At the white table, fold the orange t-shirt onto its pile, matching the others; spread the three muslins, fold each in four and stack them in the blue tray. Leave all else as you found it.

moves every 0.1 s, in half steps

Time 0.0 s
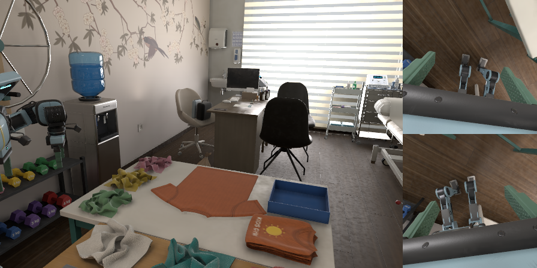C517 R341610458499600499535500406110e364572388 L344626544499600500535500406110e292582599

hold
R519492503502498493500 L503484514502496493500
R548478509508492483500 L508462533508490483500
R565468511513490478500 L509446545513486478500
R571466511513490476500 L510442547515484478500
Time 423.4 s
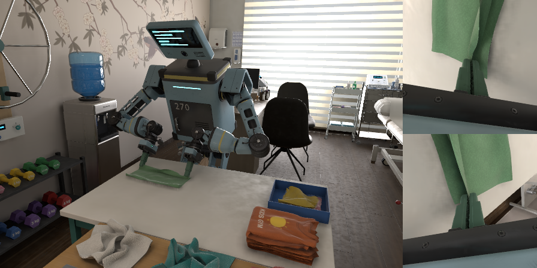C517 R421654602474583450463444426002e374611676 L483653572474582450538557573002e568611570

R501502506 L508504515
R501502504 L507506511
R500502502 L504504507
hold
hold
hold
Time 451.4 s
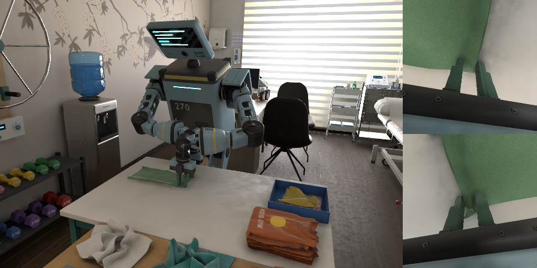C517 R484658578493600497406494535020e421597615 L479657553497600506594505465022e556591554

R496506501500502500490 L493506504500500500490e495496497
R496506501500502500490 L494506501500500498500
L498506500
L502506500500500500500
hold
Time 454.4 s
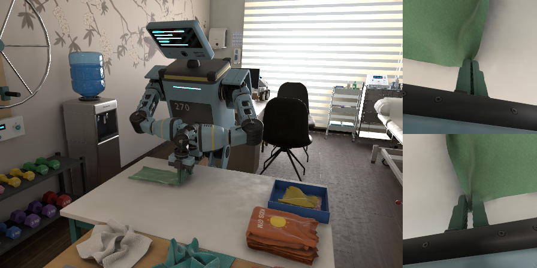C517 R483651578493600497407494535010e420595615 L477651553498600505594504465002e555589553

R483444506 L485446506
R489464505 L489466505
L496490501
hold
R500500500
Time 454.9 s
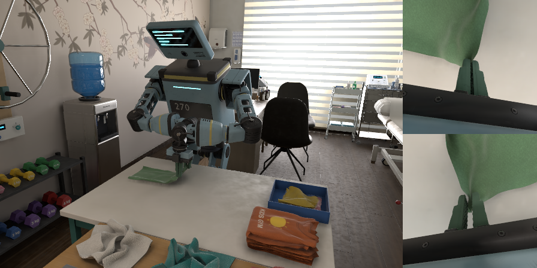C517 R481645579493600497407494535010e417593614 L475645554498600505594504465002e553586551

hold
hold
R497488503 L495488503
R491476504500500498500 L487476505
R487468505 L483470506
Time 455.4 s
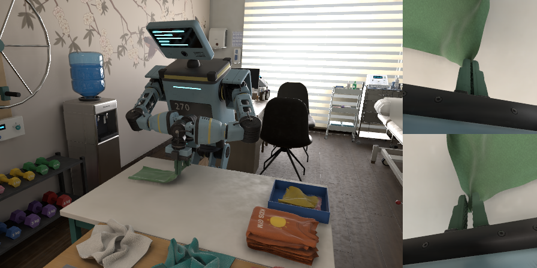C517 R479641579493600496407495536010e415592614 L473641555498600505594504465002e552585551

R485468506500498498500e479482497 L484468508500500498500
R485464506 L484464508
R484462508500500498500 L481462507501500498500
R484458508500500498500e474472496 L479460507501500498500
R481456507e469454491 L481456507
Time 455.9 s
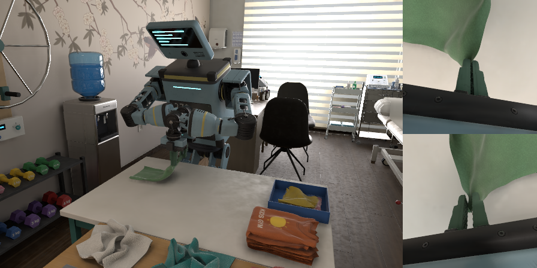C517 R475631581495600495406497535010e409586613 L468631557499600505594502465002e546582549

R479454507500498498500e467446492 L480452509500498498500
R480452509499498496500e466448496 L480452509501498498500
R478448510e469456502 L479450507501500498500
R477448508501500498500e472464503 L479448507
R475446508500496498500e469450502 L477444508500496498500e469462493
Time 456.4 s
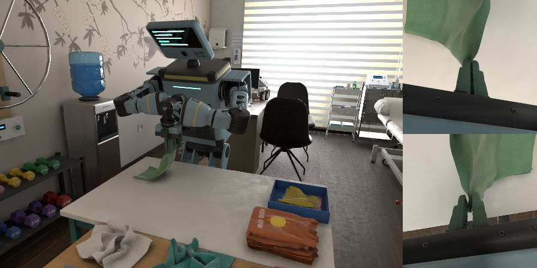C517 R469617583498600495406500534010e400573612 L463617559501600506594501466002e538575548

R473444509498494499500e468444504 L477444506500494498500e471446491
R473438509498492500500e473450507 L475438506498492500500e472444495
R472438511500490502500e473444509 L473438507498490500500e473444499
R472436511500490502500e472434511 L473436507498490500500e473440499
R469436510498490500500e472444513 L474434504498490500500e476444502
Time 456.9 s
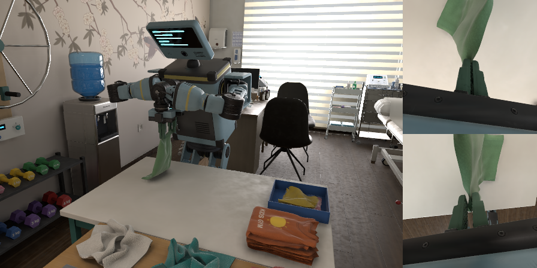C517 R461599586498600493403500526009e392557614 L456600560501600504597500474002e531560547

R469438508498490500500e473450517 L478438503499490502500e482442502
R471440507499488502500e476438520 L484440502499488502500e486442503
R470444505499484502500e478446520 L490444501499484502500e491456504
R470448503499480504500e480464519 L495450497499478502500e497468503
R469452502497472505500e481466521 L497452495497472505500
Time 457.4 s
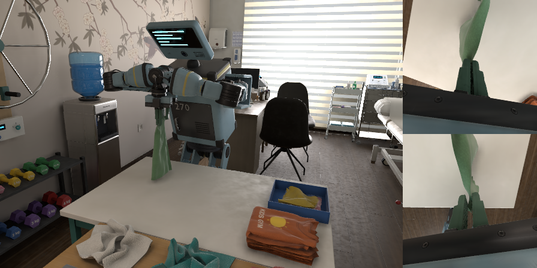C517 R453584587497600491401498510009e386544619 L452584560498600502599502490002e527547547

R469454500495466505500e478450528 L499452494495466505500
R469458500496464507500e482458525 L501456496495464505500
R468460498496464507500e483476521 L501460496495464505500e512454505
R471464493495466505500 L503464495495464505500e514450507
R473470490497466505500 L503470495495464505500
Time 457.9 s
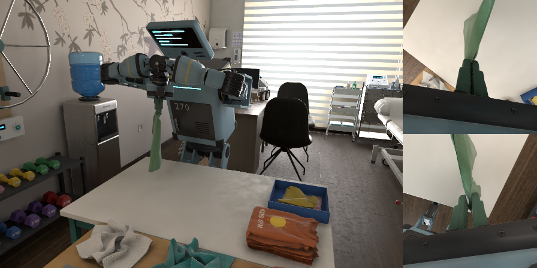C517 R445573586496599485403493477009e380535626 L452573559493600496597508524002e530537549

R475476490498466507500e489486515 L503478495496466507500
R479482489498464509500e490472519 L503482495496464507500
R481484488496464509500e492478517 L506484499498464509500
R481486488496464509500e493488512 L507486502498464509500
R480488486498466509500e494496508 L507488504498464509500
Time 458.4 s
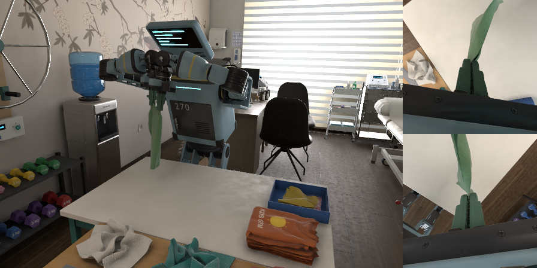C517 R439568583495598481417485446003e378531630 L454568559488599489582516555002e533533549

R480490486498468509500e495500505 L507490504500466506500
R482490486498468509500e497502503 L509490504500468506500
R484492485498470509500 L510492506498470509500
R486494487498472509500 L510496508498472507500
R488492486498472507500 L510492506500472506500
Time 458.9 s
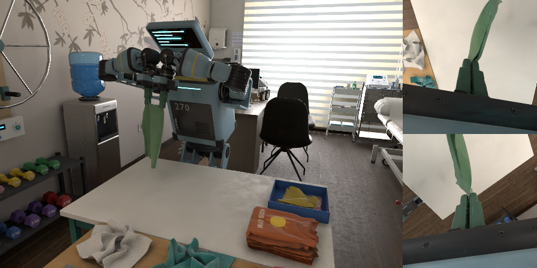C517 R435566579493597478438479425003e376531631 L456566561485598484562522576002e536531549

R488496486500474506500 L510496506500474506500
R488498486500478506500 L508498506500478506500
R491498488498480507500 L508498506499480504500
R493500489497482505500 L508498506499482504500
R496500493499490502500 L505500503500488502500
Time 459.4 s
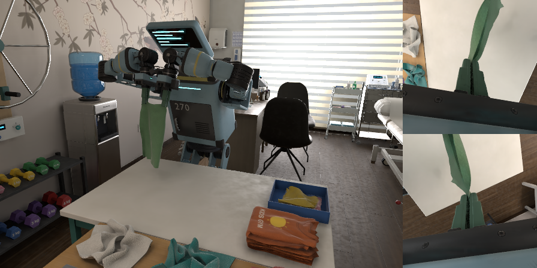C517 R432565576493597476455475414003e376533631 L458565562484597480545525586002e538529549

L502500501500496500500
hold
hold
hold
hold
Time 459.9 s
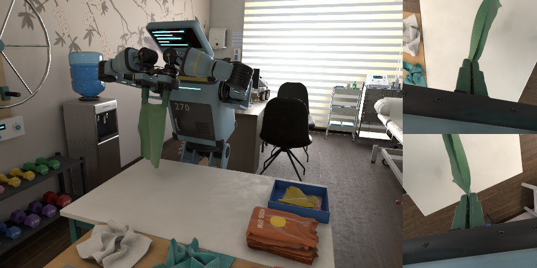C517 R432565576493597475455475414003e376533631 L458565562484597480544525586002e538529549

hold
hold
hold
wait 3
B500501500
B499503500
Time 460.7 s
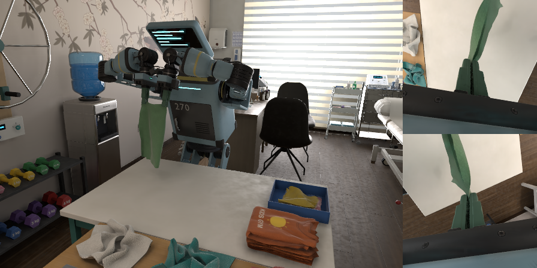C517 R432565575493597475455475414003e376533631 L458565562484597480544525586002e538529549

B499506501
B498508501
B498510501
B497513501
B497515502
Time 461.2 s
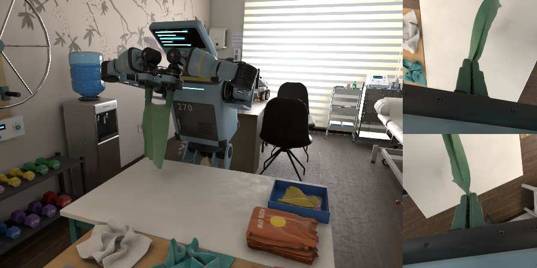C517 R437565574493597475455475414003e381533629 L463565561484597480544525586002e544529548

B496517502
B496519502
B495521502
B495522503
B495524503
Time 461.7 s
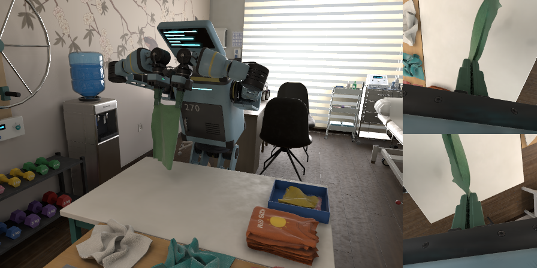C517 R449565571493597475456475414003e392533626 L475565558485597480543525587002e555529546

B494526503
B494529503
B493530503
B493531503
B493533504
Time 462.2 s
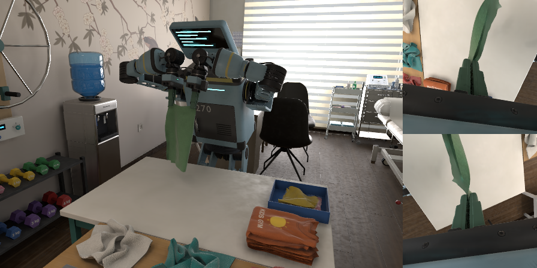C517 R466565566493597475457475413003e408533620 L492565553485597480542525587002e572529542

B493534504
B492535504
R500500500 B492536504
B491537504
B491538504
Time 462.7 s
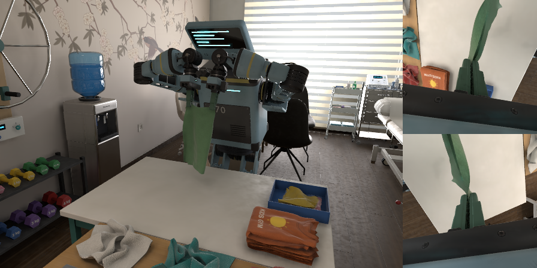C517 R486565561494597475458475413003e428533614 L513565548485597479541525588002e594529539

B491539504
B492539504
B492539505
B491540505
B491540504
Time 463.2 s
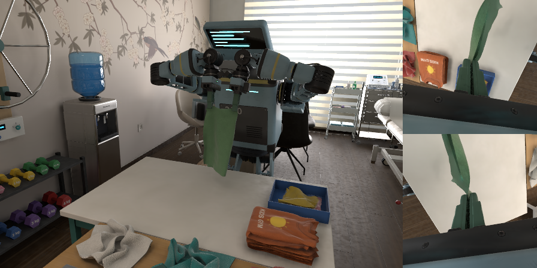C517 R509565555494597475460475412003e450533607 L536565543485597479539525589002e617529535

B491540504
B491540505
B491540505
B491539504
B491539504
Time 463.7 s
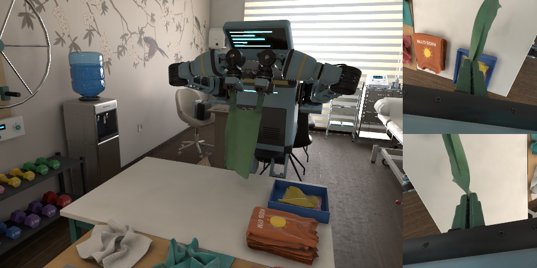C517 R533565549495597475461475411003e473533601 L561565538486597479538525589002e641529531

L500500500 B492538504
B492537504
B492536504
B492535504
B492534504
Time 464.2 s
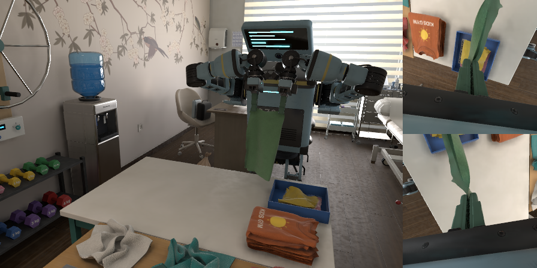C517 R555565545495597475462475411003e494533595 L583565534486597479536525590002e663529528

B493533504
B493531503
B493530503
B494528503
B494527503
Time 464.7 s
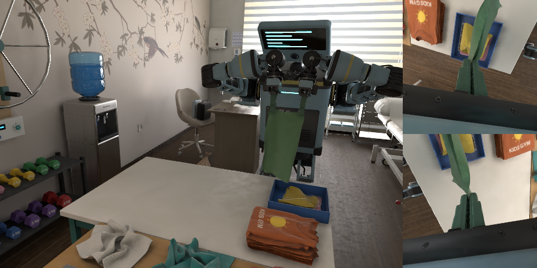C517 R574565541495597475464475410003e512533591 L601565531486597479535525590002e682529526

B494525503
B495523503
B496521502
B496519502
B496517502
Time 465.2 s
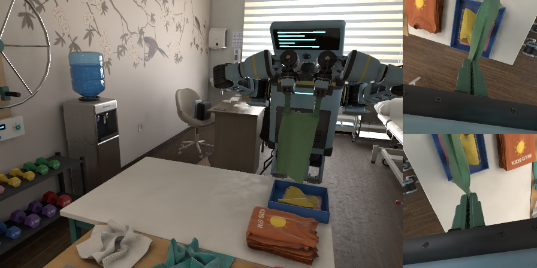C517 R587565539496597475464475410003e525533588 L615565528486597478534525591002e695529524

B497515502
B497513501
B498510501
B498508501
B499506501
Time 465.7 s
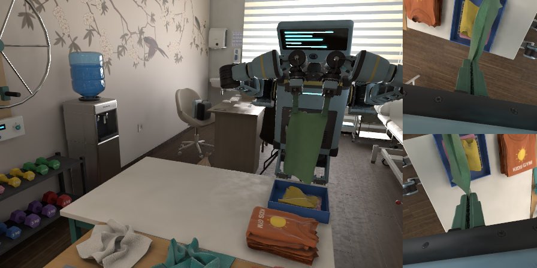C517 R594565537496597475465475410003e532533586 L622565527487597478534525591002e703529524

hold
hold
hold
hold
hold
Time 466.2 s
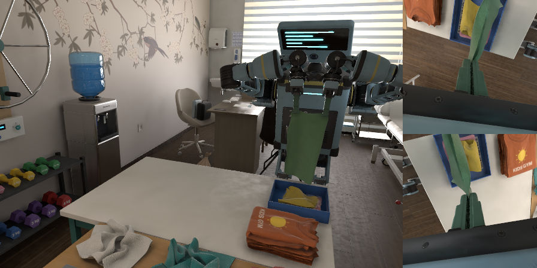C517 R595565537496597475465475410003e532533586 L622565527487597478534525591002e703529524

hold
hold
hold
hold
L500500500
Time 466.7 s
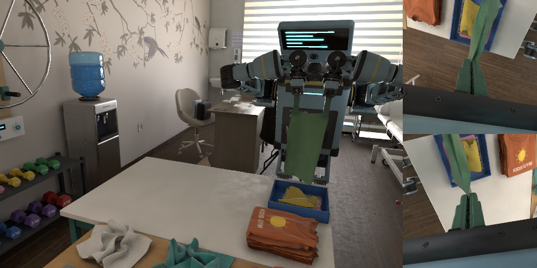C517 R595565537496597475465475410003e533533586 L623565527487597478534525591002e703529524

hold
R500500500
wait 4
R501506498500496502500 L505506503500496502500
R505514495500490502500 L510514506500490502500
R507520494501486504500 L513518509500486502500
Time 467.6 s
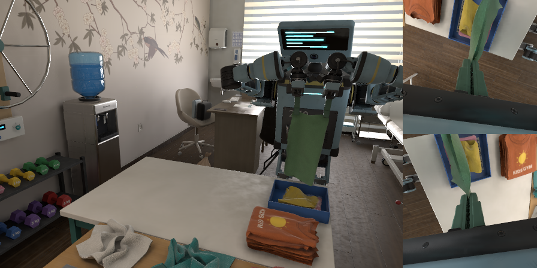C517 R596567537496597475470475408003e533533585 L624567528487597478529525592002e704530523

R509522494501484504500 L515520509503484503500
R509524494501482504500 L515524509503482505500
R509526494501482504500 L513528511503482503500
R507526496501484504500 L511528512501484504500
R506526499501486504500 L511526510501486504500
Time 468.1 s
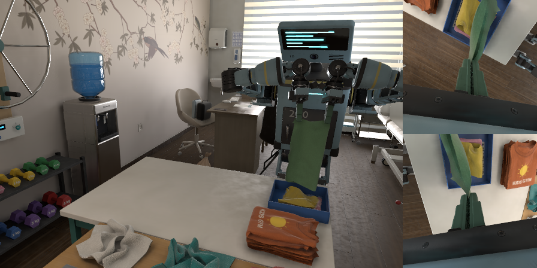C517 R598574535496597476486475404003e534537583 L627574531486596477513525596002e708533523

R506526499501488504500 L510524508500490502500
R506524499500492502500 L508522508502492501500
R504520499500494502500 L506520507502492501500
R502516501500494502500 L503516505500494500500
L500508502
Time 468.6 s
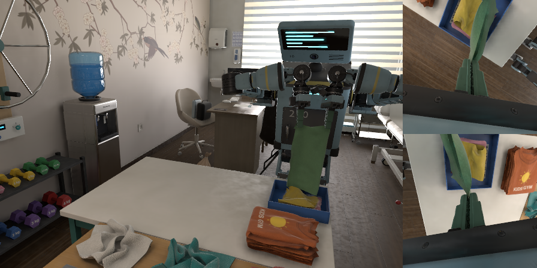C517 R599580535496597476493476403003e534540582 L629579533487596477506524597002e709536522

R500502500
hold
hold
hold
hold
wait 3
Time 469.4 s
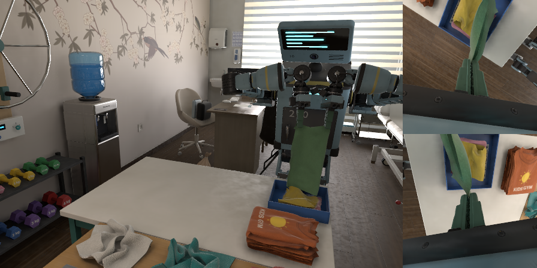C517 R599580535496597476493476403003e534541582 L629580533487596477506524597002e709536522

R497506497502502500500 L499506496500502500500
R496512493 L498512490
R496516491500504498500 L496518484500504500500
R495518489498506499500 L496518483500506498500
R495522489500506498500 L495520481500506498500
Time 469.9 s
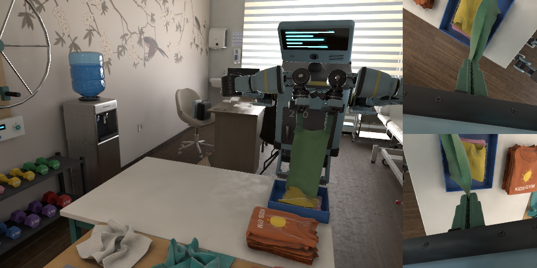C517 R598583533497597476489476404003e534543582 L628583529487597478510524597002e709538521

R494524485500506500500 L493524479500506498500
R491526482500508500500 L491528473498506499500
R491530480500508498500 L489530472498508499500e498510499
R490532478499508496500 L488532468500510498500
R488532476497510497500 L487532464500510498500
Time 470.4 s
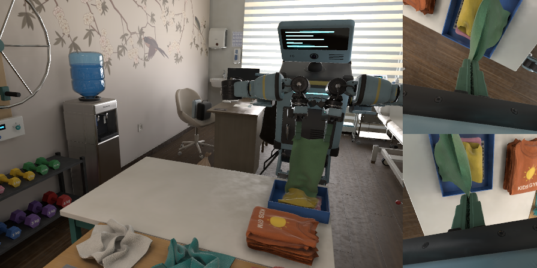C517 R596591528497597476481476405003e534547581 L625592522487597478518524595002e708542521

R487536472498510499500 L486536462500508498500
R486536470500508498500 L484536463498508499500
R486538470500508498500 L482536461498508499500
R484538471500508498500e501514498 L482536461500508498500
R484536471500508498500 L482536461500508498500
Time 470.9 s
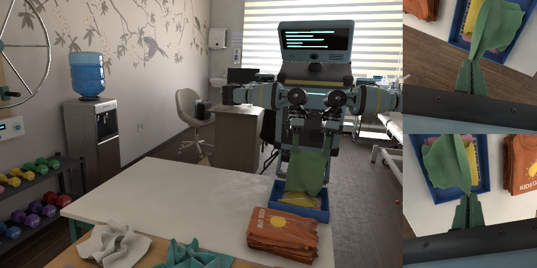C517 R592602520496597476473476407003e535553581 L620602511487597479526524594002e705548520

R484534469498508499500 L482536463498508499500
R486534470498508499500 L483532465498506499500
R487532472500506498500 L483532467500504500500
R487530474 L486530470500504500500
R488526476500502500500 L487528472
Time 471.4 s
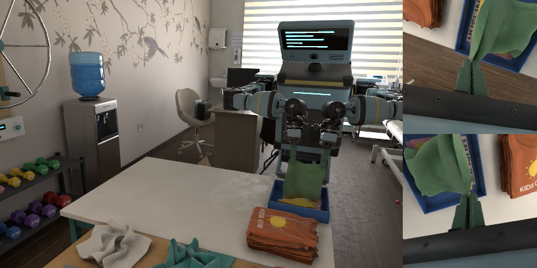C517 R588611512496597476468476408003e536558579 L616611502487597479531524592002e701554520

R491524480500504500500 L488524476498504500500
R491524480498504499500 L490522478e490504501
R491520482 L491520482500502498500
R492516485500502500500 L492516485500502498500
R496510493 L496510491
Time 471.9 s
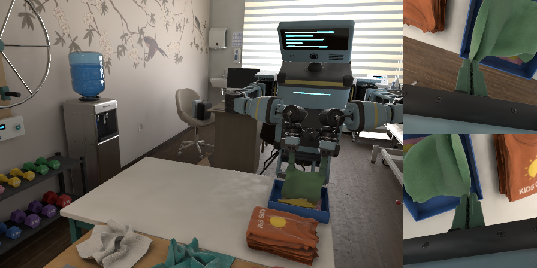C517 R586616507496597475466475409003e538561578 L614616497487597478533525591002e697556520

hold
hold
hold
hold
hold
R498498492 L499500494
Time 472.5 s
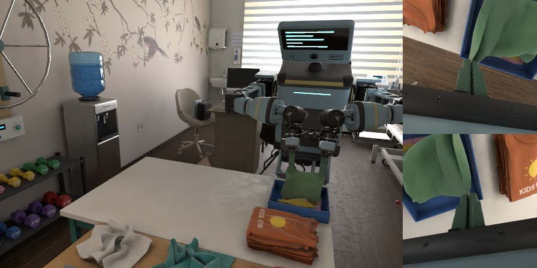C517 R586616507496597475466475409003e538561578 L614616496487597478533525591002e697556520

R497498486 L495498489
R496498483 L494498483
R495498479 L495498479
R492498477 L494498477
R492500475 L494500475
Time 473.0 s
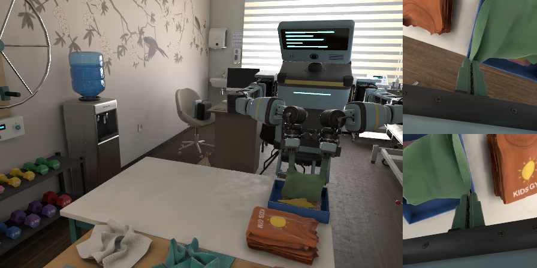C517 R584616502496597475466475409003e541561577 L612616491487597479533525591002e694556520

R494500477 L494500475
R495502479 L492502477
R495502481 L493502481
R496502484 L497502486
R498500490 L498500492
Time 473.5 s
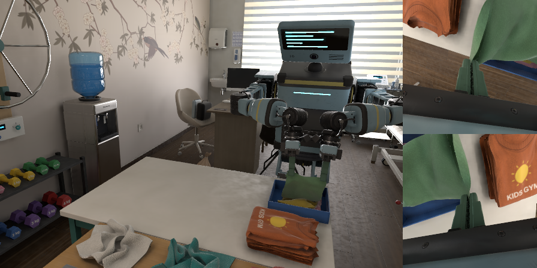C517 R583616496496597475466475409003e544561575 L611616486487597478533525591002e691557520

hold
hold
hold
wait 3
R502504510 L504504509
R505508519 L507508519
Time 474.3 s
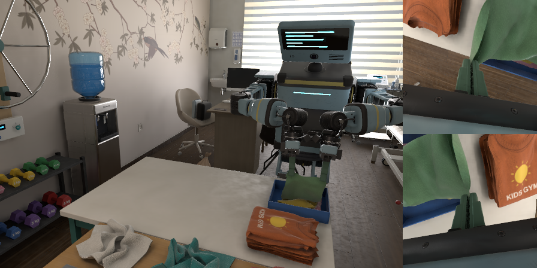C517 R583616497496597475466475409003e544561575 L611616487487597478533525591002e692557520

R509512527e484500508 L509512527
R510510532501500498500 L510512531502500500500
R511510534 L511510534504500499500e516498498
R511508534504500499500 L511506534504500499500
R510506531 L510506531
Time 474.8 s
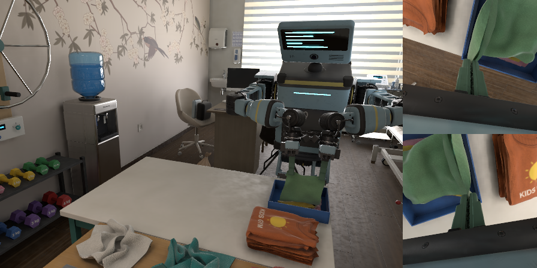C517 R586619506497597476466476409003e539562577 L613619495487597480533523591002e696558520

R506502525504500499500 L508504525504500499500
R503502514 L505502513
L501500504
hold
R500500500
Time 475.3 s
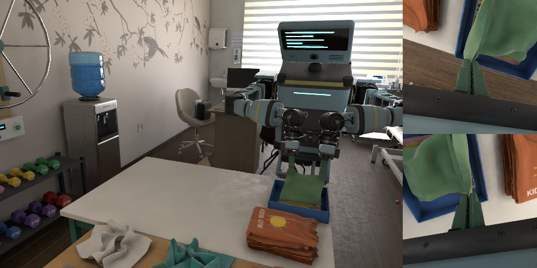C517 R587620509497597478466478409003e538563578 L614620498488598481533522592002e697558520

hold
hold
hold
L498500500
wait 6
R504490507 L504490507
